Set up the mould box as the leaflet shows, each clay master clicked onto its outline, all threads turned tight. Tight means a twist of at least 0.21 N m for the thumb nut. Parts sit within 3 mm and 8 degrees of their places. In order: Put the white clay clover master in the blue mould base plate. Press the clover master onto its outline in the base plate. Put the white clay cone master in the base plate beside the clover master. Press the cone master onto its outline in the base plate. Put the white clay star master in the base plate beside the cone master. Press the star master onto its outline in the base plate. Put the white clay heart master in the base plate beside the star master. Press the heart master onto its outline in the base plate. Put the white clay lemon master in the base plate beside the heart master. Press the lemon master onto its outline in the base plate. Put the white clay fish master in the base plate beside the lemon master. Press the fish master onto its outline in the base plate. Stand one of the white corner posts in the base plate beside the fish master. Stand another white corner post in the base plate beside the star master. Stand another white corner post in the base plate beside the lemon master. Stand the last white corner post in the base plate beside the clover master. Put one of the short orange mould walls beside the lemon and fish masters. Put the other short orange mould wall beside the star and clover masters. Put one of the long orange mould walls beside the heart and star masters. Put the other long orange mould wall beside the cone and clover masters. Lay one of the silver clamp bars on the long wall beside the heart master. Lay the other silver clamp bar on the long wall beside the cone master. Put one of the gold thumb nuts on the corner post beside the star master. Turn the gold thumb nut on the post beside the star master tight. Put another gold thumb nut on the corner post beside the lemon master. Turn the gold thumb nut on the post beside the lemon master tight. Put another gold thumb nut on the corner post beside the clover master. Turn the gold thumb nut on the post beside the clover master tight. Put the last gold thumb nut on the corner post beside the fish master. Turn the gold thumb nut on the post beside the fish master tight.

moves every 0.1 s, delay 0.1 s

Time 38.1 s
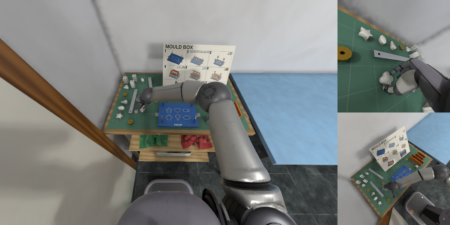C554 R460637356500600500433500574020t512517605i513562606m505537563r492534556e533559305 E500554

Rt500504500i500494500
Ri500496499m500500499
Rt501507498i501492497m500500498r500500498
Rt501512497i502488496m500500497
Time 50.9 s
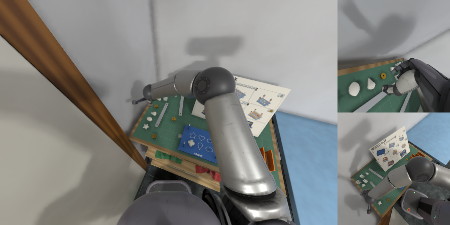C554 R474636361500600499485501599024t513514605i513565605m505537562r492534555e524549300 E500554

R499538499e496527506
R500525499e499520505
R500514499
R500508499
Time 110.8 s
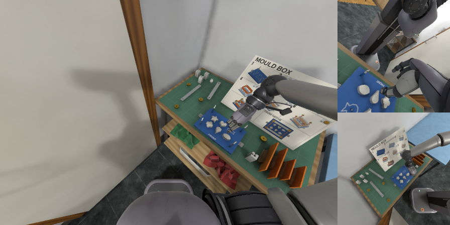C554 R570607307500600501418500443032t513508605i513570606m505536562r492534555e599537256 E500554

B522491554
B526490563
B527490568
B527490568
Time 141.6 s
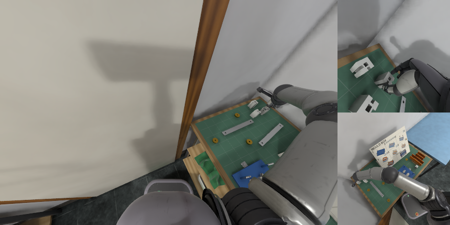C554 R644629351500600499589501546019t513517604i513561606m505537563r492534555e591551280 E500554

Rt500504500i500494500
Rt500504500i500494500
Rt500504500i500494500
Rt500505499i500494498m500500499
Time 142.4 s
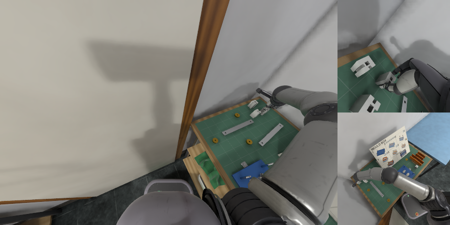C554 R644630351500600499589501546011t513521604i513554605m505537560r492534553e591552280 E500554

R498474499r500500498e504489490
R496458498t501516496m500500497r500500498e502479486
R490445497e500470482
R478442493m500500497r500500498e495460478
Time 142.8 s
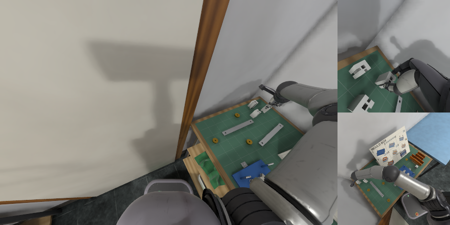C554 R643620351500600499589500546011t512522604i514554605m505537557r492534551e592547277 E500554

R464446488e490453475
R450461482t502516496m500500498r500500498e484451475
R441475478t502517495i501483494m500500498r500501498e479453477
R435488475t503517495e474457481
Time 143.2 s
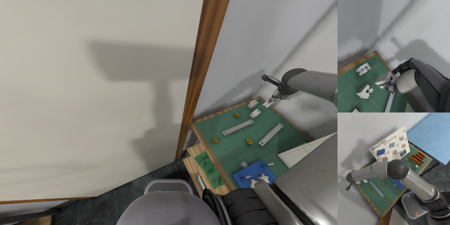C554 R630607347500600500589500547011t512522604i514554605m505537554r492534549e588532270 E500554

R433495474500502500500m500501498e470461485
R433498471500507500500i503484495r500501499e465464490
R436499469499514500500e462468495
R447499468499524500500e463475501
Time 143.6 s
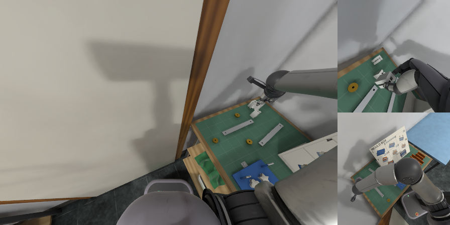C554 R610605338500600500591500541011t514522604i513554605m505538552r492535548e577520266 E500554

R460500469499532500500
R475500473500538500500
R486500475500541500500
R492499477500542500500e487501513
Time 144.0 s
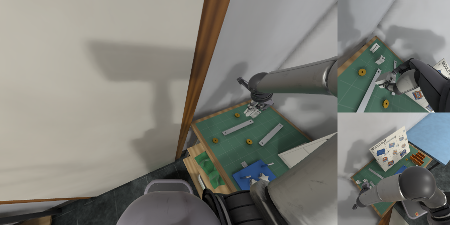C554 R600605330500600500599500511011t514522604i514554606m505538552r492536547e569515267 E500554

R494499478499543500500e492504513
R495499479499542500500
R496499479499541500500
R496499481500538500500
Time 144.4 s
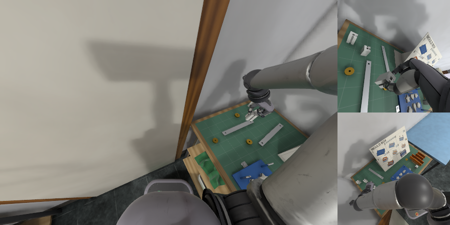C554 R599605322500600499592500460011t514522604i514554606m505538552r492536547e565516272 E500554

R496499483500533500500
R497499487500525500500
R498499491500518500500e503504503
R499499494500511500500
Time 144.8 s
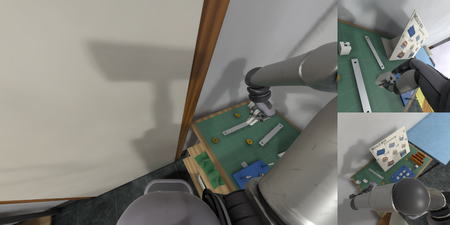C554 R598605318500600500575500434011t514522604i514554606m505538552r492536547e564517274 E500554

R499499497
hold
hold
hold
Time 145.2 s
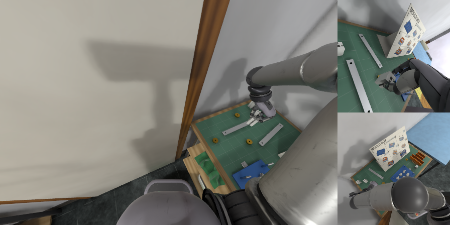C554 R598605317500600500572500430011t514522604i514554606m505538552r492536547e565518274 E500554

B497500496
B487499484
B474498468
B462498452
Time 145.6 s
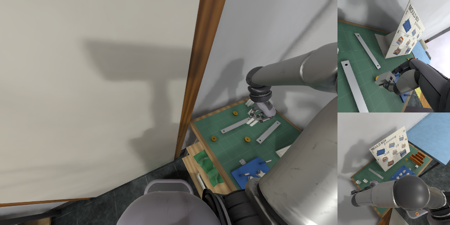C555 R598605316500600499572499430011t514522604i514554606m505538552r492536547e565517272 E500554

B453499440
B448499433
B447499431
B449498434
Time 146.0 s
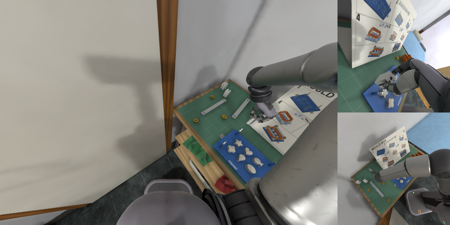C554 R598605317500600500572500430011t514522604i514554606m505538552r492536547e564518274 E500554

B455498442
B464499454
B476499469
B490500486
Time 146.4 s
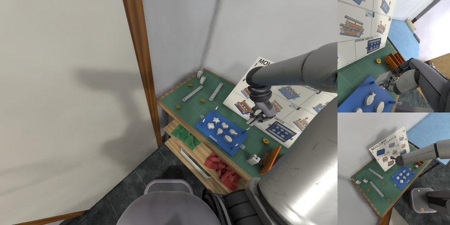C554 R598605318500600500572501430011t514522604i514554606m505538552r492536547e564518276 E500554

hold
hold
hold
hold
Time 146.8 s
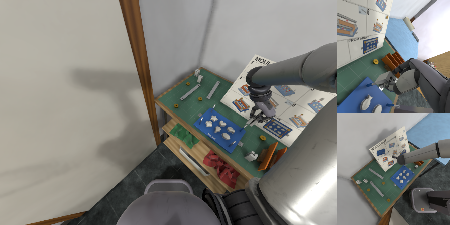C554 R598605317500600499572500430011t514522604i514554606m505538552r492536547e565518274 E500554

hold
hold
hold
R497501502499502500500
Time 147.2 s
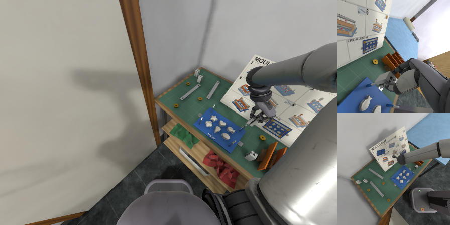C554 R598605317500600500572500430011t514522604i514554606m505538552r492536547e565518274 E500554

R496503503498504500500
R496505503
R498505502
R498505501
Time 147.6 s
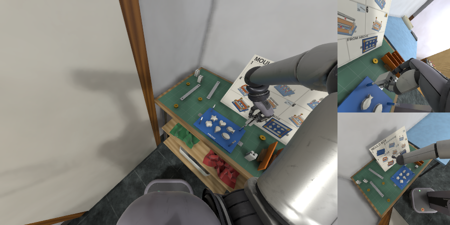C554 R597607318500600498569499428011t514522604i514554606m505538552r492536547e564519276 E500554

R499503500
R499502500
hold
hold
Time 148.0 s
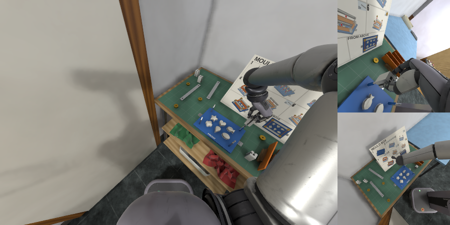C554 R597608318500600498569499428011t514522604i514554606m505538552r492536547e564520277 E500554

R499500499
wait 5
R499499500
hold
hold
R499501500
R499503500500501499500
R499507500
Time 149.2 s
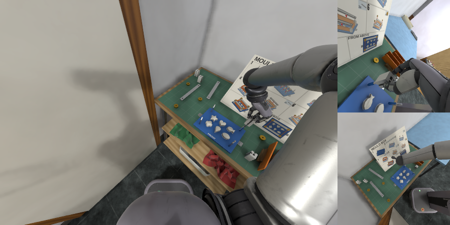C554 R597608318500600498569499428011t514522604i514554606m505538552r492536547e564520277 E500554

R499511500
R499517499
R499522499
R500526499e505513511
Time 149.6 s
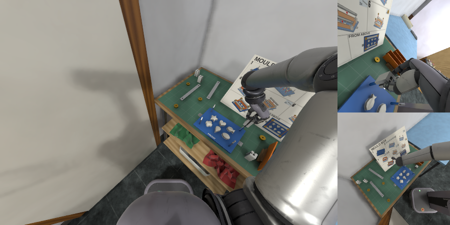C554 R597612319500600498569498427011t514522604i514554606m505538552r492536547e564522280 E500554

R500528499
R500529500
R500529499
R500524500
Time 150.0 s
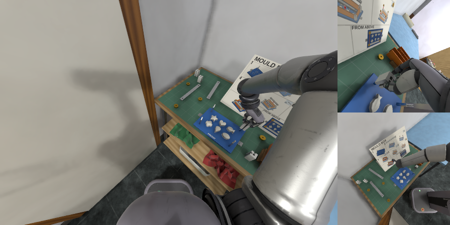C554 R597621318500600498568498427011t514522604i514554606m505538552r492536547e565527284 E500554

R500518499
R500510500
R500505500t501514496i502485495r500501499
Rt501509498i501490497
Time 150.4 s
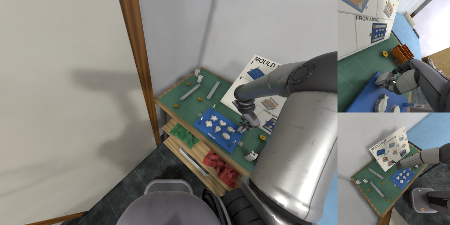C554 R598627318500600498569498427011t513522604i514554605m505538552r492536547e565529287 E500554

Rt500507499i500492498
Rt501507499m500500501
Rt501510498i501491497
Rt501509498i501492498r500500501
hold
Rt501507499i501494499
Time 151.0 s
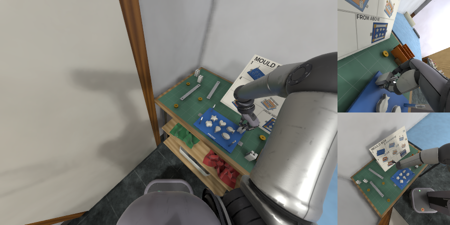C554 R598627319500600498569498427014t512520605i512555606m505538553r492537547e565530287 E500554

Rt500502500i500498500r500500499
Rt500499500i500501500r500500499
Rt500498500i500502500
Rt500496500i500503500
Rt500496500i500504500
Rt500493500i500508500m500499504r500499504
R499499499t500496500m500500505r500497505
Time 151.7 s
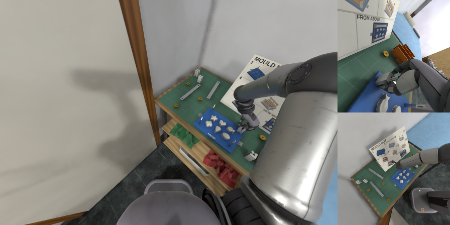C554 R598627319500600498569498427020t512516605i512560606m505538554r492536547e565530287 E500554

Rm500500505r500498506
Rt501500500m500500503r500499505
Rm500498505r500500504
Rm500499506
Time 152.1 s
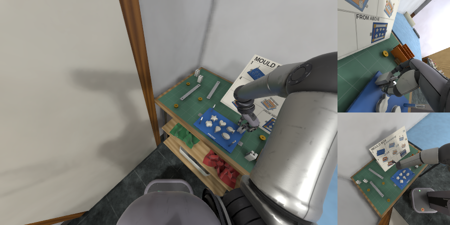C554 R598627318500600498569498427025t512514605i512565606m505537559r492534554e565529287 E500554

Rm500499506
Rm500501504
R499497500
R499489499m500501502
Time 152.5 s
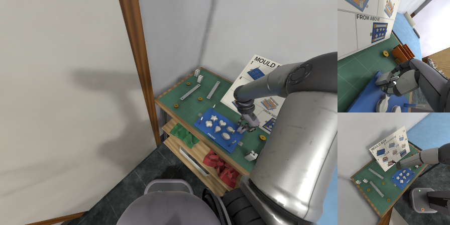C554 R598627319500600498569498427024t513514605i513565606m505536565r492534555e565529287 E500554

R499479499m501500500e502489489
R499468499m500500498
R499463499501500500500t500499500i500501500
R499466499
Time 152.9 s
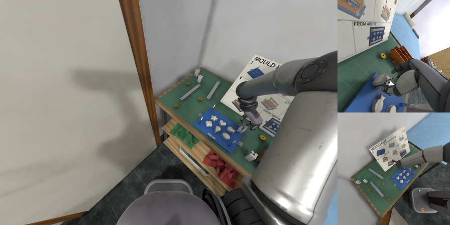C554 R598621319500600498569498427025t513514605i513565606m505537564r492534555e565527284 E500554

R499474499502500500500m500500499
R499484499
R499491500
hold
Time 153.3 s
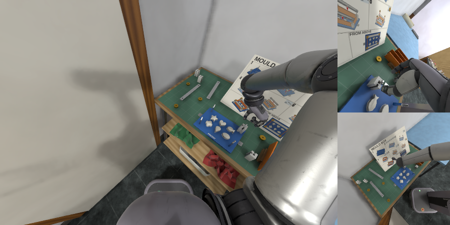C554 R598613319500600500569500427026t513513605i513566606m505537563r492534555e565522279 E500554

hold
hold
hold
B504501500
B514505500
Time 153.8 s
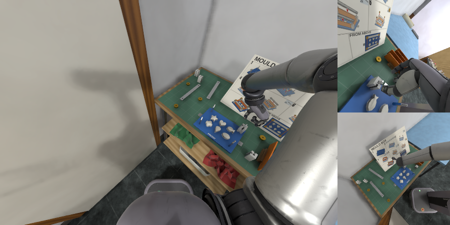C554 R598613319500600500569500427026t513513605i513566606m505537563r492534555e564521280 E500554

B528511499
B540516499
B549520499
B553521499
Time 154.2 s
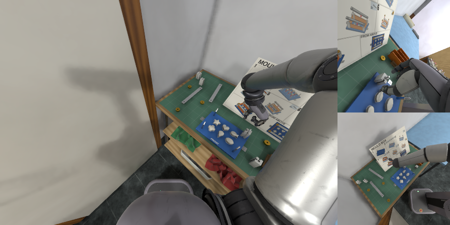C554 R597612319500600500569500427026t513513605i513566606m505537563r492534555e563522283 E500554

B553521498
B547518498
B537514499
B524509500
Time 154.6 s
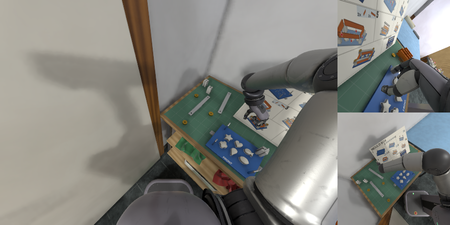C554 R598613318500600500569499427026t513513605i513566606m505537563r492534555e564521280 E500554

B510504500
R500498496
hold
hold
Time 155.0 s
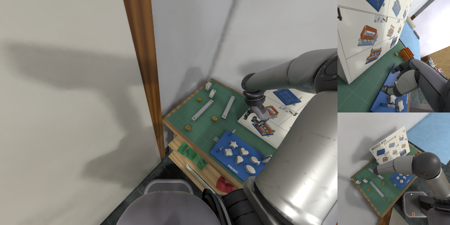C554 R598612318500600500569500427026t513513605i513566606m505537563r492534555e565521278 E500554

hold
hold
hold
hold
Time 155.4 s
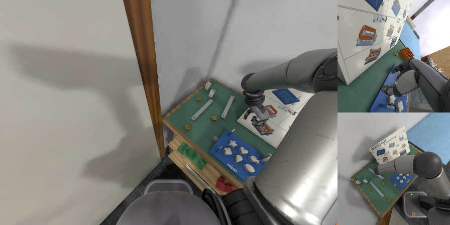C554 R598613319500600500569500427026t513513605i513566606m505537563r492534555e565521279 E500554

R495499510500493500500
R491499522500484500500
R486499539500473500500
R482499551500464500500e489508514
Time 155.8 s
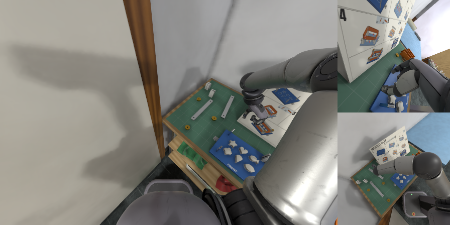C554 R596613322500600500575500434026t513513605i513566606m505537563r492534555e563522281 E500554

R479499559500458500500e489510515
R477499562500455500500e491511515
R476499564501454500500e492512514
R476499564501454500500e495513514
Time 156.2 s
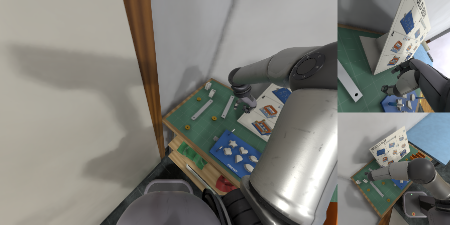C554 R591613338500600499594500466026t513513605i513566606m505537563r492534555e560525285 E500554

R476499564501454500500e497515514
R477499564501454500500e500517514
R477499564501454500500e503521515
R477500564501454500500e506525516
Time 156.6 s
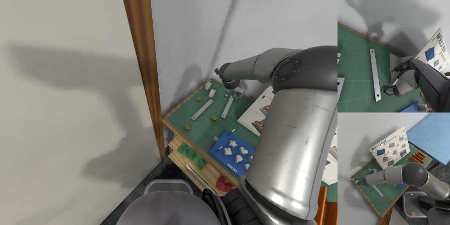C554 R584613358500600499599500516026t513513605i513566606m505537563r492534555e559529289 E500554

R477504563501455500500e508531518
R478511561501457500500e508538520
R483521549501465500500e507541519
R489528535501474500500
